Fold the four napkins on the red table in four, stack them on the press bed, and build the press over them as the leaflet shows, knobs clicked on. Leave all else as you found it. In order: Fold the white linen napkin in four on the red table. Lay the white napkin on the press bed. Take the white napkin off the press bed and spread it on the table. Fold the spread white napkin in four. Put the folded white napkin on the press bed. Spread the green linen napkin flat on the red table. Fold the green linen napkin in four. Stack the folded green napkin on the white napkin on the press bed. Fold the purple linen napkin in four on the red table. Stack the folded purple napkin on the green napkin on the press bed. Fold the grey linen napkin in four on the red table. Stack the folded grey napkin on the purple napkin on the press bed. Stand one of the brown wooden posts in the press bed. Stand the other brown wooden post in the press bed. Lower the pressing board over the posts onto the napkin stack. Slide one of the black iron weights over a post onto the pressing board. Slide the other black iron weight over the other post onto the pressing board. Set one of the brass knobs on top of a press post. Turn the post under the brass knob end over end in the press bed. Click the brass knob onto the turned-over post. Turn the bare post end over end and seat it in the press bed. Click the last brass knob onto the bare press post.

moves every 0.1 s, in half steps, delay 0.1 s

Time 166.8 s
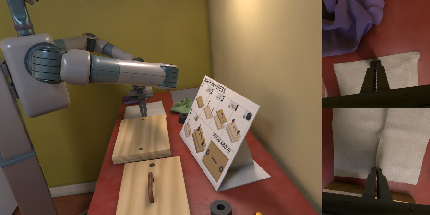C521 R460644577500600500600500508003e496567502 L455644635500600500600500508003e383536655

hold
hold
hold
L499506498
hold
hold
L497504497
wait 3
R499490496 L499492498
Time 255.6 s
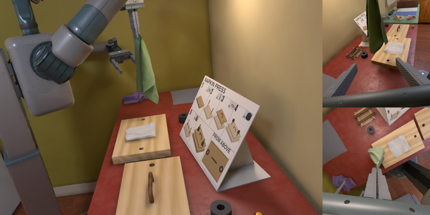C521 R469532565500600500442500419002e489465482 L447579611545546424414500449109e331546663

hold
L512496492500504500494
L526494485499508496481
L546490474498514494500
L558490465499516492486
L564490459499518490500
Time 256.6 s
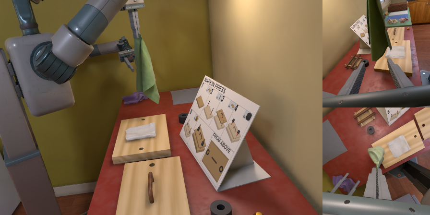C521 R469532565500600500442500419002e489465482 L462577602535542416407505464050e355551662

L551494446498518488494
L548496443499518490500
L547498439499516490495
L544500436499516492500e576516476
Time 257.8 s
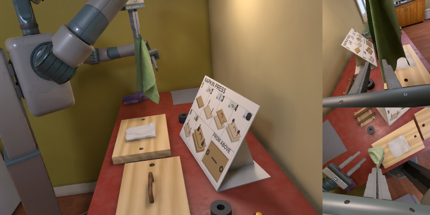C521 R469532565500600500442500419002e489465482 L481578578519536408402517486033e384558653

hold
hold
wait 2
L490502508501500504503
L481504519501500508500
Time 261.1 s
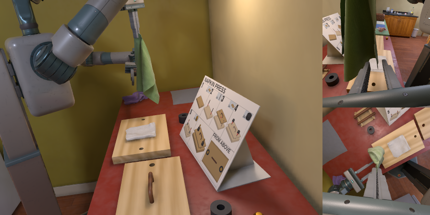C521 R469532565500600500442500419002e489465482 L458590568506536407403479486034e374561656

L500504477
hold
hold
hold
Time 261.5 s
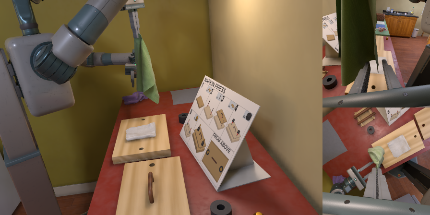C521 R469532565500600500442500419002e489465482 L459591565506536407403479486034e375562656

hold
L499498496499500498489
hold
hold
hold
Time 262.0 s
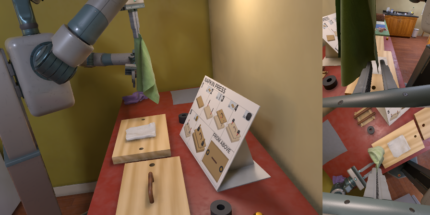C521 R469532565500600500442500419002e489465482 L459591565506535407403480486023e375562656

L499498498502500499489
hold
L499498498500500500488
hold
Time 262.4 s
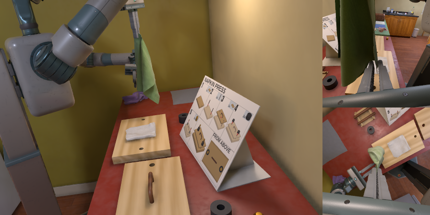C521 R469532565500600500442500419002e489465482 L459591565506536407403480486002e375562656

hold
hold
hold
hold
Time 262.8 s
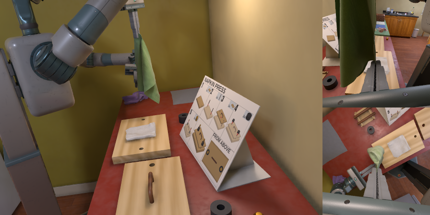C521 R469532565500600500442500419002e489465482 L459591565506535407403480486002e374562656

hold
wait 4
R494498496501506502500 L495496510506502500500
R490500495503514503500 L491492524510504499500e501470508
R484502495506524506500 L487484543518506498500e496452514
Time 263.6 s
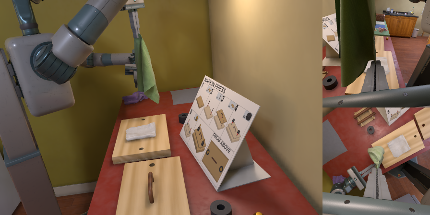C521 R468532565499600500440500420002e489465482 L458591566506536407403480486002e374561656

R477504495509530507500 L483478555522506497500
R475506494510534509500 L479474562527508497500
R472506497510536509500e501492478 L477472567527508497500
R470508498510536511500e499492479 L477472569528508497500
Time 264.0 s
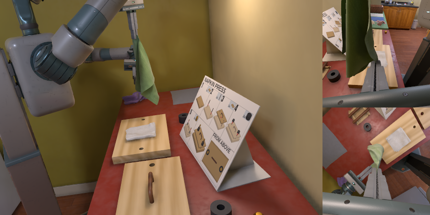C521 R465533564495600505428500431002e489464478 L456588575503548412402483487002e372552659

R468510500512534511500 L477470569528508497500
R468512500513532508500 L475468570528508497500
R466512501515530507500 L475466570531506498500
R465514504515528507500 L475462568531506498500e482444508
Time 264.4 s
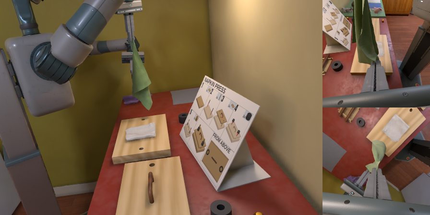C521 R460535565492599513416500446002e489462474 L452583587501561421401487489002e368543661

R463516504515528507500 L473462569531506498500e486438507
R462520507515528507500 L474460570530506496500
R463524509517526507500 L474460570530506496500
R461524509517526507500e493484492 L472456571530506496500
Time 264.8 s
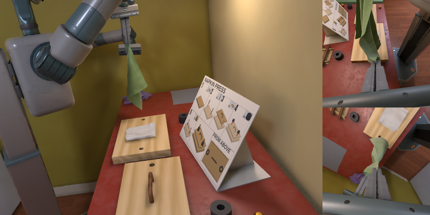C521 R454538566491597523408501460002e487461471 L448577599500574432401491490002e364533662

R461526509517526507500e488480496 L471460569531506498500
R459530510517526507500e483476500 L468462568533506497500
R460534512519526506500 L468466568533506497500
R460536514523524505500 L467466569535506496500
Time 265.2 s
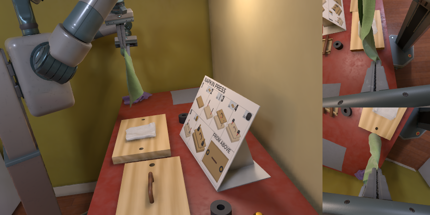C521 R448543569492594534403501475002e484457470 L443571611499584446400494492002e360525663

R458542514525520504500 L466468567537506498500
R457548517527518504500 L465470565539504497500
R457554517527516504500 L465472563539504497500
R461552516525514504500e428454550 L466474556535504496500
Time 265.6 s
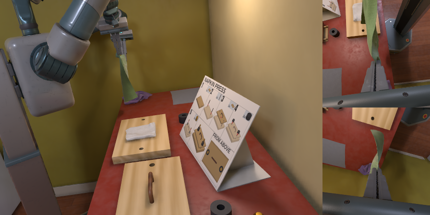C521 R441550572495588547401501486002e475450473 L438566623500594465400497494002e356520663

R462552511520512504500e468486553 L470478548531504498500
R467546507518510504500e516524552 L474482541525504500500
R473540507516510503500e548550547 L480486534521502499500
R482526508514508504500 L487488524516502499500
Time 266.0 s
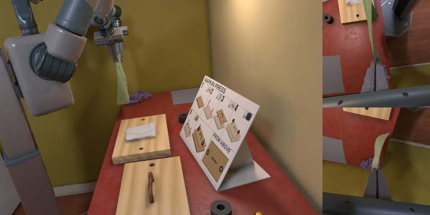C521 R435559574497582557400501493002e473450482 L432563631500598481400499496002e352516663

L491492511
hold
R495500498
hold
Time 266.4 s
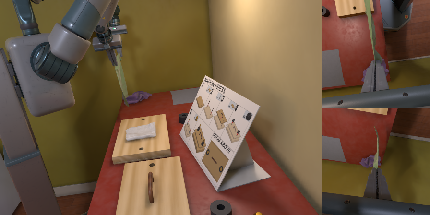C521 R433562576497579561400500496002e478455484 L431562634501599487400500496002e351516663

hold
hold
hold
hold
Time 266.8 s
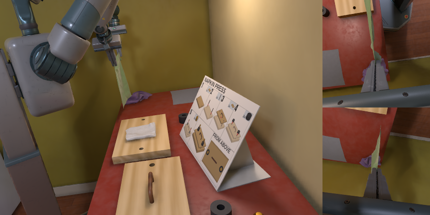C521 R433562576497579561400500496002e478455485 L431562634501599487400500496002e351516663

hold
hold
hold
hold
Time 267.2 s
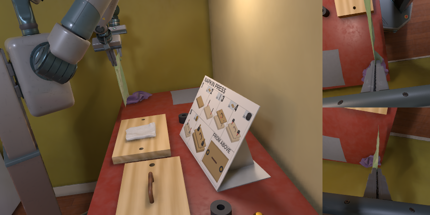C521 R433562576497579561400500496002e478455485 L431562634501599487400500496002e351516663

hold
hold
hold
hold
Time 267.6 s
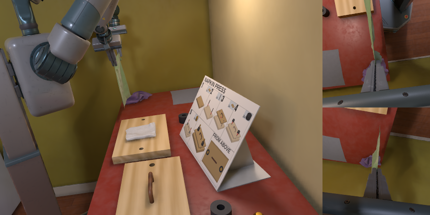C521 R433562576497579561400500496002e478455485 L431562634501599487400500496002e351516663

hold
hold
hold
hold
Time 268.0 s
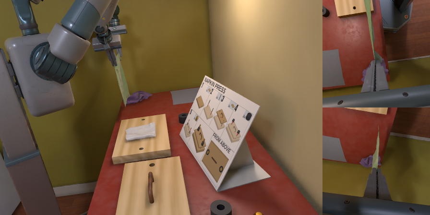C521 R433562576497579561400500496002e478455485 L431562634501599487400500496002e351516663

hold
hold
hold
R496500495 L497498497
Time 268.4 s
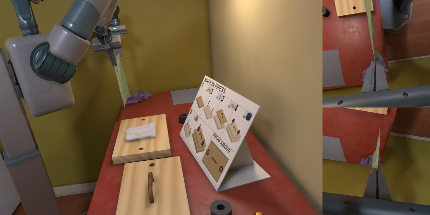C521 R433562576497579561400500496002e478455485 L431562634501599487400500496002e351516663

R483508493496500499500 L484506495
R465518491489500499500 L466518493
R450532490480500498500e441476563 L448532490
R439542489476502498500e424472575 L440544491
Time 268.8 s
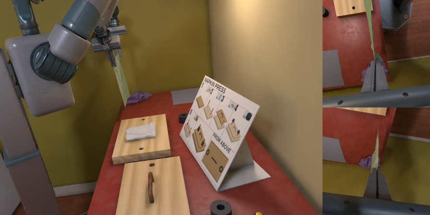C521 R430564575497581559400500496002e474454489 L428564633501599487400500496002e346518663

R443550488472502499500e419476577 L444550490498500501500
R453554487472502499500e426486574 L454554490
R469554485472500499500e436494566 L469554490
R482556485472500499500e454506562 L482554491
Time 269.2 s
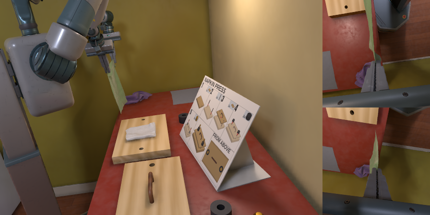C521 R421572574499589546400500497002e461450502 L419572632501599486400500496002e338522664

R495556487477500501500e481520555 L496556493501500502500
R507558491484500503500e507532546 L508556497499500504500
R523556494492500507500e536542532 L523554499500500506500
R539554495497500510500e555548517 L538552500500500506500
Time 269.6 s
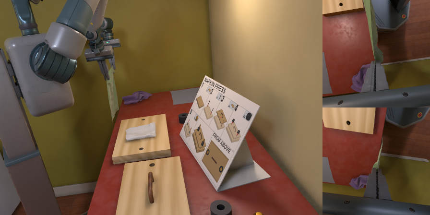C521 R421581573498594535400499496002e460454509 L418582631499599486400498496002e339525664

R549546496499500511500 L551544499501500508500
R558538495501500510500 L557536499501500508500
R562532496502502512500 L561528500501500508500
R564528497504502511500 L564524501501500508500e580500493
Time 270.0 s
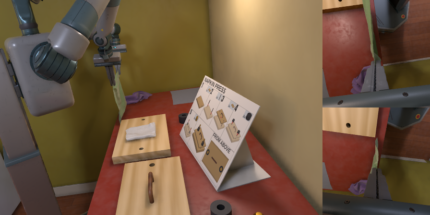C521 R429589573492593535400493496002e472462508 L426590632494599485400493496002e351528664

R563526497504502511500e579550464 L566524501501500508500e583502490
R563528497504500511500e585562458 L566524501501500508500
R562530496502500512500e593576455 L561528500501500508500
R560536496501500510500e596590452 L559532501501500508500
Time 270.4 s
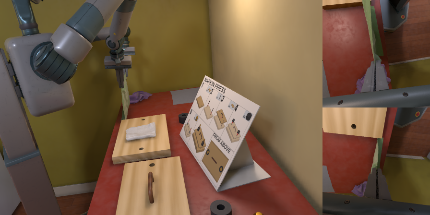C521 R439593574486592537401487496002e485471502 L437594632489598485401488496002e364528662

R558538495501502510500e591594450 L555536500501500508500
R556542496501502510500e586600449 L553538501501500508500
R554544496503500509500e581604447 L552540499501500508500
R553546494503500509500e573606447 L551542499
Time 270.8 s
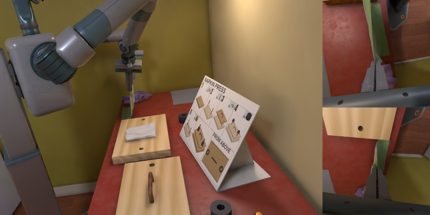C521 R448600574481591538402480497002e499486494 L446600632483597485402483496002e376531660

R553548494503500509500e560596452 L551544499502500506500
R551548495501502510500 L549544500502500506500
R549548496501502510500 L549546500501500508500
R549550496501502510500 L547548501501500508500
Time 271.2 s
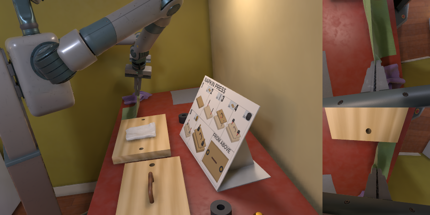C521 R457607574476589539403475496002e507499487 L455608633479597485402479496002e386535656

R547552496501500508500 L547548501500500506500
R547552496499500509500 L544548500500500506500
R546552497499500509500 L542550500500500506500
R546554497499500509500 L542550500502500506500
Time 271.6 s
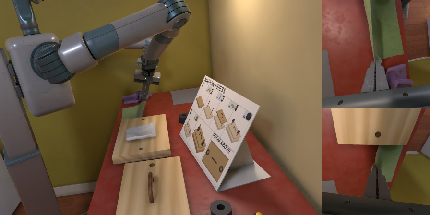C521 R465616575471587539405470496002e512511482 L463616633475596484403474496002e397540650

R545554495501500508500 L542552500502500506500
R545554495500500506500 L542550500502502506500
R545554495500500506500 L542552500500502506500e568530445
R543554496498500507500 L542550500500500506500
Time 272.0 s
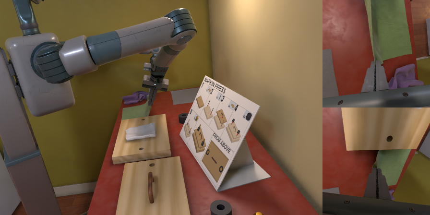C521 R472625575467586540406465496002e515524478 L470625633471595485405470497002e407546643

R543554496496500508500 L542550500500500506500
R543554496496500508500 L542552500502500506500
R543552496496498508500 L540548501502500506500
R539548495496498508500 L536544500502500506500
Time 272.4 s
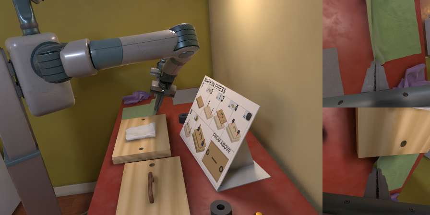C521 R479633575463585538408461497002e515536476 L478634633467593484406466497002e418551632

R532538495496498506500 L527534499
R524528496 L519524500
R513518495497500503500 L508514499
hold
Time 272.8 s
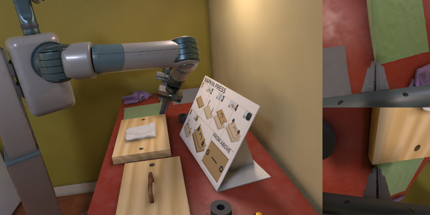C521 R485640575460584537409458496002e515543476 L483640633465592484407464497002e426555622

R501504496498500501500 L497500499501500502500
hold
hold
hold
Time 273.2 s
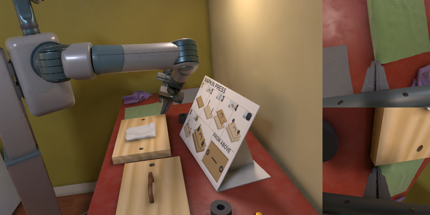C521 R485640575459584536410457497002e515543476 L483641634465592485407464497002e428556620

hold
hold
R501500496498500501500 L494496500
R500500494496498501500 L494496502501500497500
R504500492495498504500 L496496506503502497500
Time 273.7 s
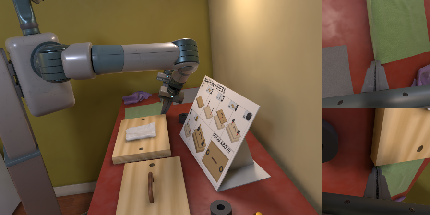C521 R485640575459584536410457497002e515544476 L483641634465592485407464497002e428556620

R503500490492496507500 L494496508505502496500
R504500488493496509500 L495496510507502496500
R504500488491496510500 L496496512507502496500
R504500488493496509500 L498496511
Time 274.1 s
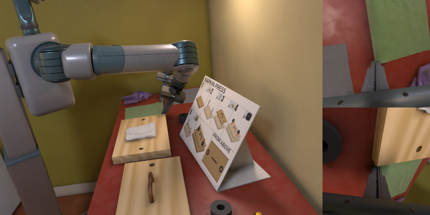C521 R486640574454583532412453496002e515546476 L484641635467593488406466497002e425555623

L496494512505502496500
R502502489493498504500
R495498498499500498500 L495496498500500500500
hold
